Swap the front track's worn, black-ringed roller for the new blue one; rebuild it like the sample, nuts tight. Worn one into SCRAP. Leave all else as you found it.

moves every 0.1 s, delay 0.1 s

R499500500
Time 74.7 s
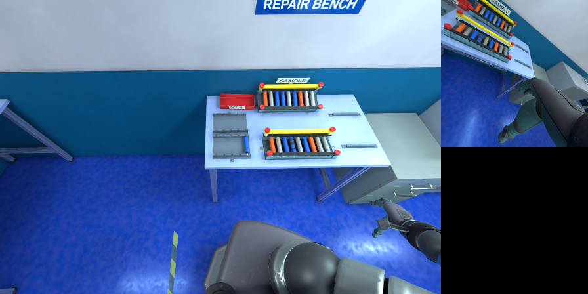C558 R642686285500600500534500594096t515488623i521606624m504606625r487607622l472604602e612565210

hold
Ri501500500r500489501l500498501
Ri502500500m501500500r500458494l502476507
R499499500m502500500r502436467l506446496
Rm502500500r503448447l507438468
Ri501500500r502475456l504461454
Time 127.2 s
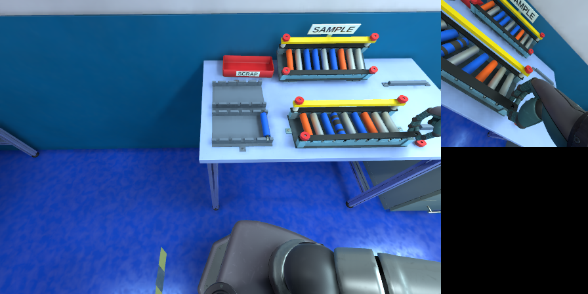C558 R661628338500600500499500600015t515532624i523562625m505563624r490541558l478541553e621568234

R498498477500507500500
R497501469500510500500r500501499
R496504464500511500500
R495507462500512500500e481486469
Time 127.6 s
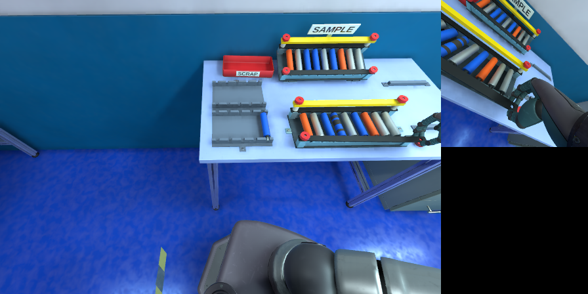C558 R660627329500600500509500600015t515532624i523562625m505563624r490542557l478541551e617563226

R494510463500512500500r499501499l500501499
R494511468500510500500
R495512475500508500500
R496512483
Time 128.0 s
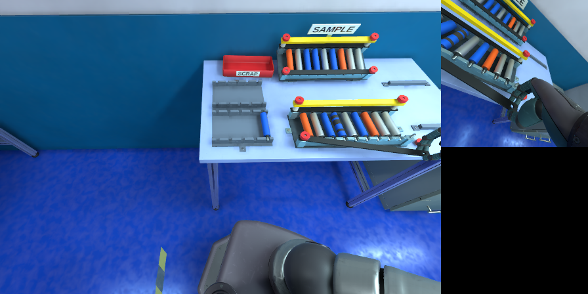C558 R659630320500600500519500598015t515532624i523562625m505563624r490542556l478542551e612560220

R497511490500503500500
R498508495
hold
hold
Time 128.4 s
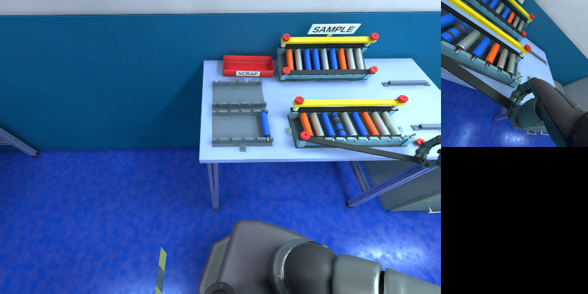C558 R659634316500600500523500597015t515532624i523562625m505563624r490542556l478542551e610559217

R499500500
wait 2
Rt501509498i499495499m500496499
Rt501500500i500499500m500499500
Rt500498500i500502500m500502500
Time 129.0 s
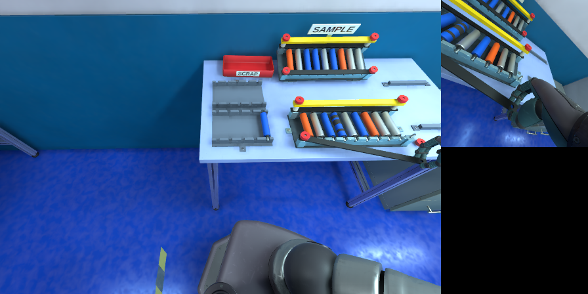C558 R659634317500600500523500597016t515531624i523563625m505563625r490542556l478542551e610559217

Rt500496500i500504500m500504500
Rt500494500i500507500m500507500r500499502l500499501
Rt500494500i500506500r500498506l501497503
Rr500499505l501498506
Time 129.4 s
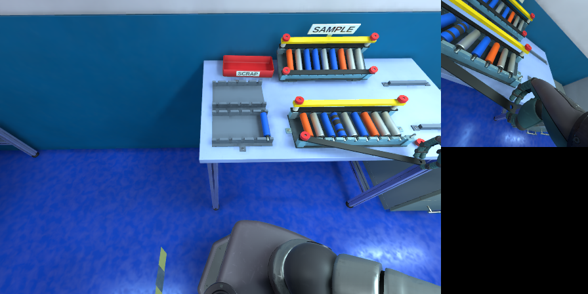C558 R659634317500600500523500597027t515526624i523568625m506568625r490542557l478542551e610559217

Rm501501500r500499503l501499504
R499498500r500500502l500500502
R499495500r500500502l500500502
R499490500r500500502
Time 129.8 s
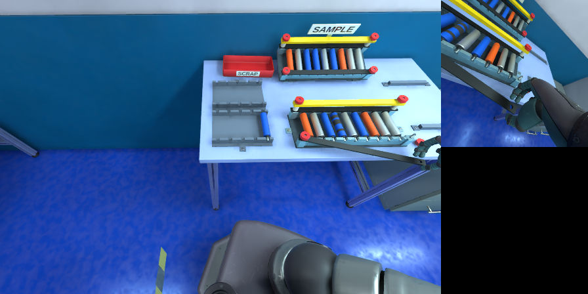C558 R658634317500600500523500597032t515523624i523570625m506570625r490541562l478540556e610559217

R499484500m500501500r500500502
R499480499r500500502l500500502
R499478499r500500502
R500482499r500500502l501500501
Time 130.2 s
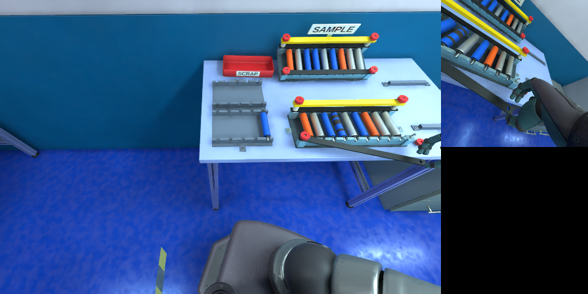C558 R658628317500600500523500597033t515523624i523570625m506571625r490541564l478540559e608557217

Rl501500501
hold
R499498500l500499501
hold
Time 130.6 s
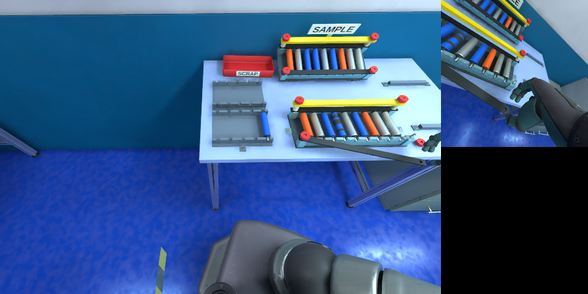C558 R659626317500600500523500597033t515523624i523570625m506571625r490540566l478539560e608556217

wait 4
Rt500499501i500502501m500499500
Rt500492502i499511502m499492496
Rt500479502i496523502m498478479
Rt500471499i495530498m499473459
Rt500473497i494524496m502482459
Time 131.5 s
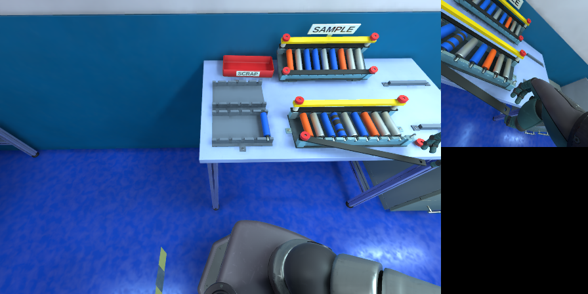C558 R659626317500600500523500597041t515515626i522582628m505561619r490540566l478539560e608556217

Ri495513496
Rm500500488
Rm500500495
Rm500500497
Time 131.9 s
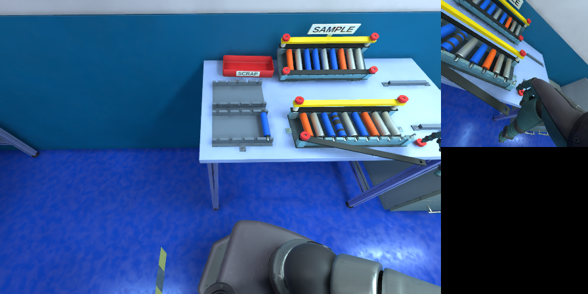C558 R659626317500600500523500597071t515488623i515605624m506543577r490540566l478539560e608556217

hold
R498499501500501500500t501509501i500484502
R494499503500503500500t501511501i500481502
R488499507500507500500t500515501i500484501
R480499513500513500500t500512500i500488500
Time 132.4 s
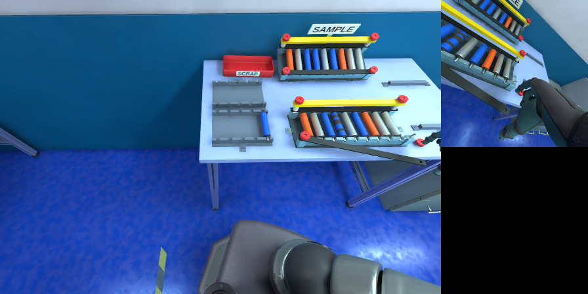C558 R658626317500600500524500597057t515495624i515592625m506543575r490540566l478539560e607556217

R474499518500519500500t500513500i500488500
R469499521500522500500t500513500i500488500e463460534
R466499523500524500500t500512500i500488500e456459541
R465499523500524500500t500510500i500489500e452461545
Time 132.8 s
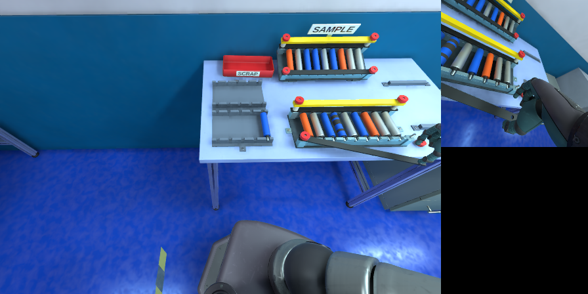C558 R650626323499600500543501590032t515513624i515576625m506543575r490540566l478539560e596543227

R464499524500525499500t500509500i500495500e449465549
R465498524500525499500t500509500i500496500
R465498524500525499500t500501499i500495499m500500499l501500499
R465497523500525500500t500501500i500498500l501500500
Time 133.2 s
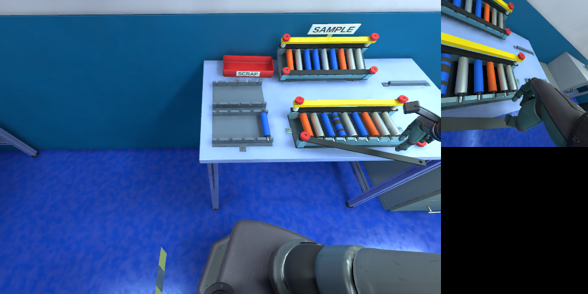C558 R641626329500600499563501578018t515523625i515568625m506543575r490540566l478539560e585535238

R465497523500525500500t500503499i500497499
R465497523501526500500t500512498i501490498m500500498r500500498l500501498
R466498524501526499500t500501500i499500500m500500501r500500501l500501500
R466498524501526499500t500506499i500494499m500501500r500500499l500500499
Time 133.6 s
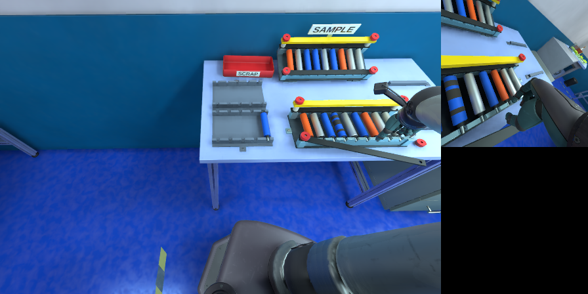C558 R628625338499600499584501555007t515530623i516561624m506543573r490540565l479539559e572530252

R466498524500525499500t500497501i499506501m500501501r500500501l500500501
R465498524500525500500e503506527
R465499523500525500500e506508529
R466500523500525500500
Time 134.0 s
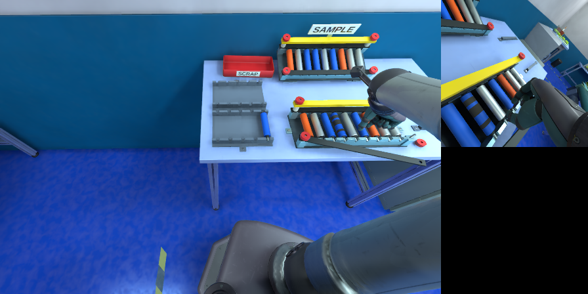C558 R619625345500600499594500533010t515529624i515564625m507544574r490540565l478539559e571531258

R469502521500523500500
R474504517500519500500
R482506512500513500500
R490504506500508500500
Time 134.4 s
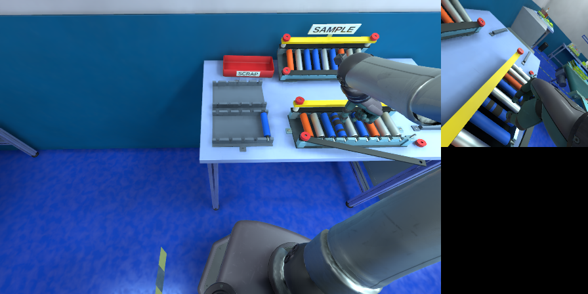C558 R609625352500600499600500508012t515527624i515565625m507544574r490540566l478539559e573534268

hold
hold
hold
hold
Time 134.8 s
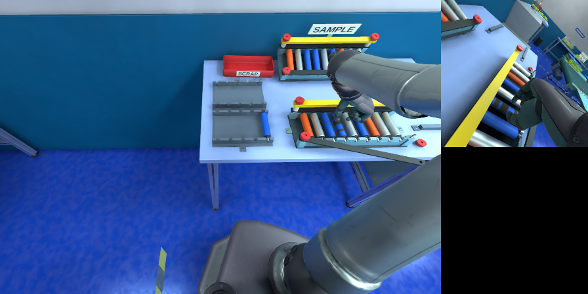C558 R606627353500600499600500501012t515527624i515565625m507544574r490540566l478539559e573535271

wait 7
R501502499
R501504498
R501508498
R500511498501500500500
R500513499
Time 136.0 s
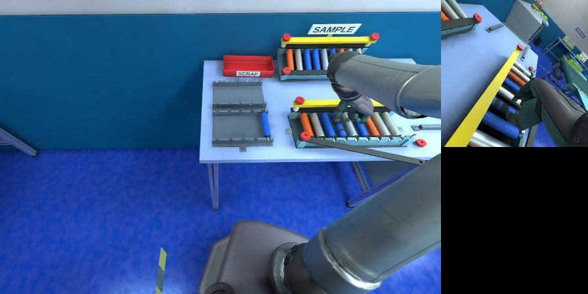C558 R607628353500600499600500501012t515527624i515565625m507544574r490540566l478539559e573536272

R500513499501499500500
R500512499
R500511499
R500510499
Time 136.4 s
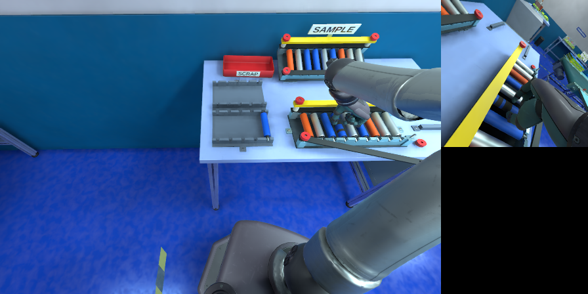C558 R607633353500600500600500502012t515527624i515565625m507544574r490540566l478539559e574536273

R500509499
R500506499
hold
Ri500502501
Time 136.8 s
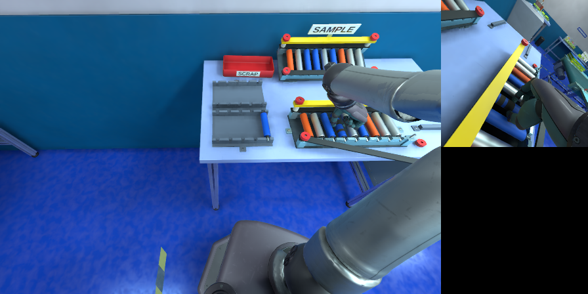C558 R607635353500600500600500502010t515529624i515565625m507544574r490540566l478539559e574537274

Rt499497501
hold
hold
Rt500496501i500503500
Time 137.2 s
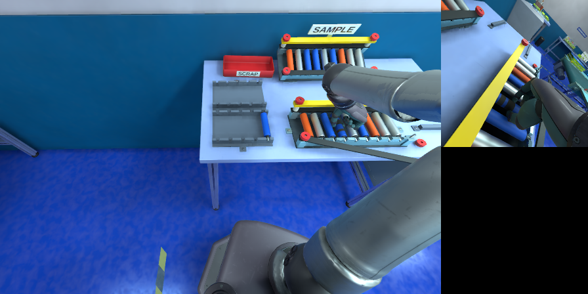C558 R607635353500600500600500502010t515529624i515565625m507544574r490540566l478539559e574537274

Rt500505499i501493498
Rt501514496i502485495m500500497r500500497l501500497
Rt502521493i503479493
Rm500500497r500500497
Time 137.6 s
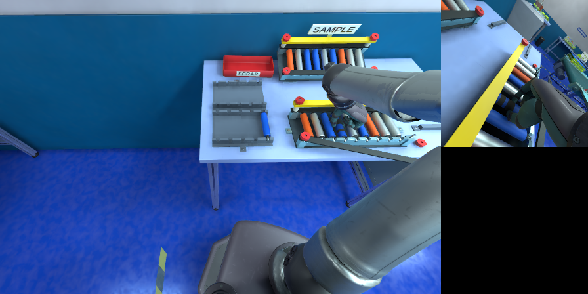C558 R607635353500600500600500502008t515530624i515563625m507544572r490540564l479539558e574537274

R500500499499500500500m500500497r500500497l501500498
R500497500496500500500m500500497l501500498
R500495500493500500500m500500497r500500497l500500498
R500493501491500500500m500500497r500500497l500500498
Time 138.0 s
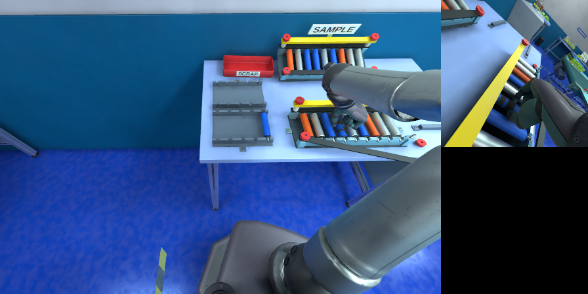C558 R607635353500600499600500502008t515531624i515563625m507544569r490540561l479540556e575537275

R500492499490500500500
R500493496492500500500i503481493m500500497r500501497l500501498
R500494493493500500500
R500494490495500500500m500500497l500501498
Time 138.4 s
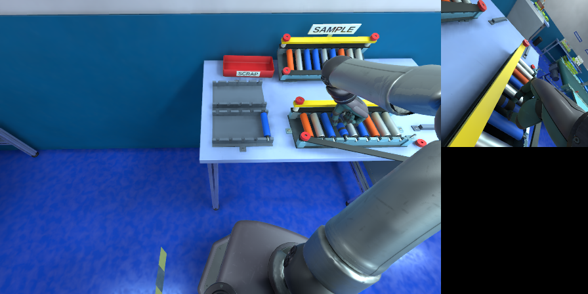C558 R607633353500599488600500502008t515530624i515563625m507544566r490541558l479540553e575539277

R500494488496500500500e502499496
R501495486497500500500m500501498r500501499l500501499
R501493486
R501490488500500500500
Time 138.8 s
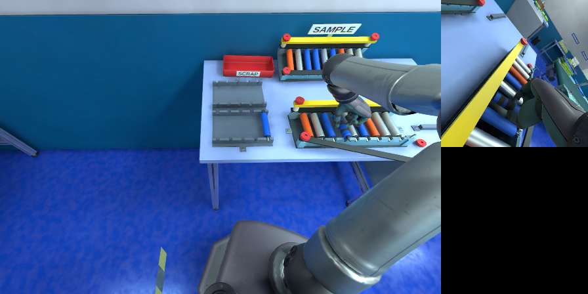C558 R607631349500599484600500502008t515530624i515563625m507545563r490541557l478541551e575538275

R500485489503500500500r499502499
R500481490506500500500
R500481491506500500500
hold
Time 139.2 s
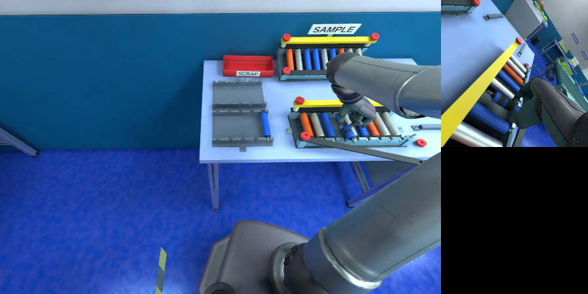C558 R607628346500599486600500502009t515530624i515563625m507545563r490543556l478542551e573535271

hold
hold
hold
R500493499502498500500
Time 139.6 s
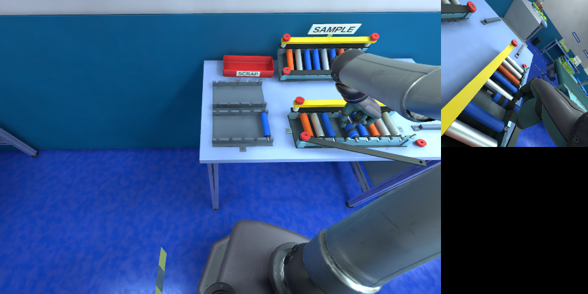C558 R607625345500599489600500502009t515530624i515563625m507545563r489543556l478542551e571534268

R499486499503495500500
R497476501505490501500
R494470506506485501500
R485471518506480501500
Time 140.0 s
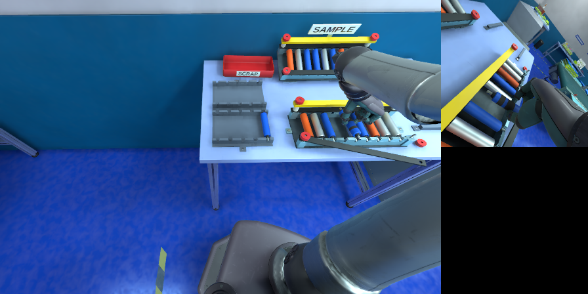C558 R606619346500600494599500511009t515530624i515563625m507545563r489543556l478542551e568531263

R476477530506478501500
R467485542505476501500
R461491549504476501500e509506515
R458495554504476500500
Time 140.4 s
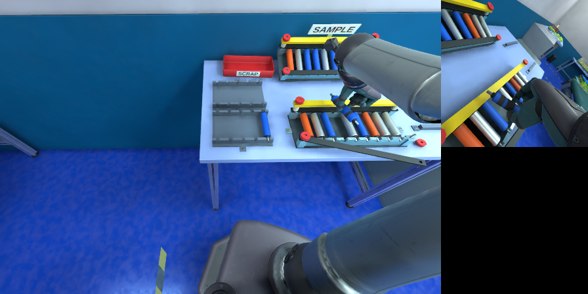C558 R597613358500600499594500535009t515530624i515563625m507545563r489543556l478542551e567531263

R457496555504476500500
R456496556504476500500
R456496555504475500500
R456496555504475499500
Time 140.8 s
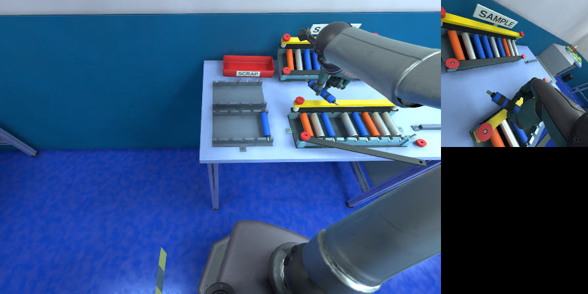C558 R584612376500600503581499558009t515530624i515563625m507545563r489543556l478542551e571535271

R456497555504476499500e510519536
R456498555504476499500
R457501555504477499500
R457504555504477499500
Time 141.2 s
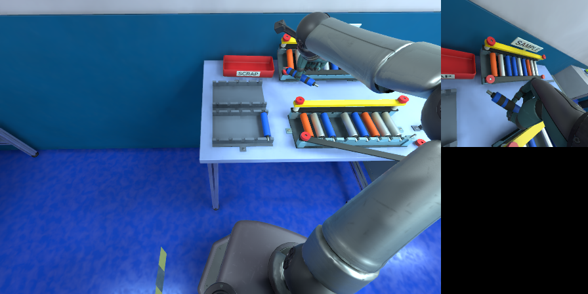C558 R571611392500600505565496576009t515530624i515563625m507545563r489543556l478542551e573539280

R457509555504478499500
R457513555503478498500
R457515555503478498500e497538547
R458516555503478498500e494543548
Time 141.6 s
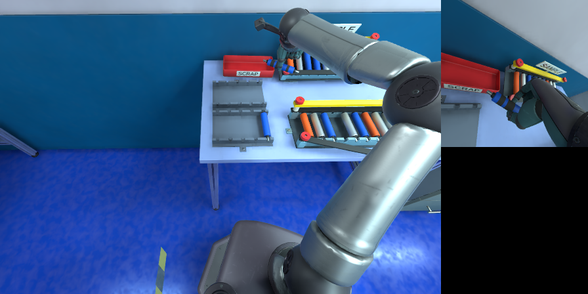C558 R556615412500600509542492591009t515530624i515563625m507545563r489543556l478542551e573551297

R458516554504479498500e490546547
R458516554504479498500
R458515554504479498500
R462514550504481498500
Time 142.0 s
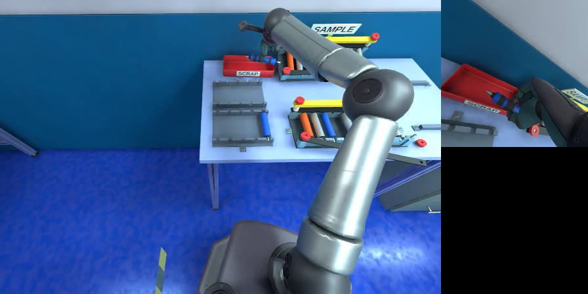C558 R544620428500599511522489597009t515530624i515563625m507545563r489543556l478542551e571562309

R468513543503484498500
R479509528502489499500
hold
R497501504
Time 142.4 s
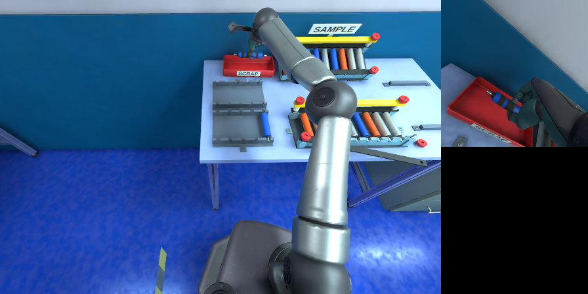C559 R534624441500599513505487599009t515530624i515563625m507545563r489543556l478542551e562578320

hold
R500499499501500500500
hold
hold
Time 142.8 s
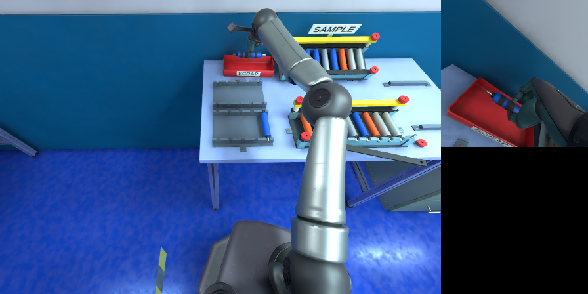C559 R533624442500599514504486599009t515530624i515563625m507545563r489543556l478542551e560579321

R501498499
R501500499
R500503499
R500510498
R500518498
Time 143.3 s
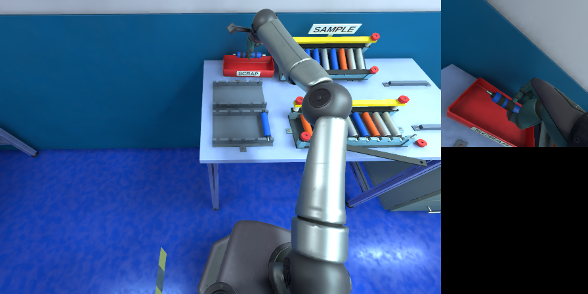C559 R533625442500599514504486599009t515530624i515563625m507545563r489543556l478542551e561580321

R500524498
R500527499
R499526499
R500523499
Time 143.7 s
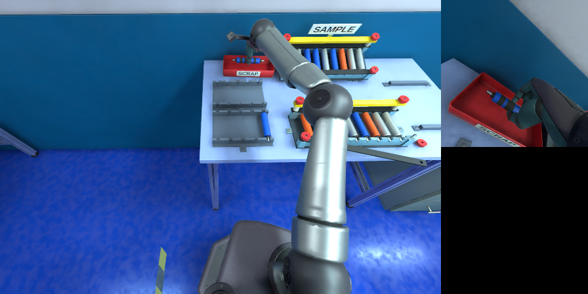C559 R533632442500599514504486599009t515530624i515563625m507545563r489543556l478542551e562581322

R500518498
R500512498
R501507498
hold
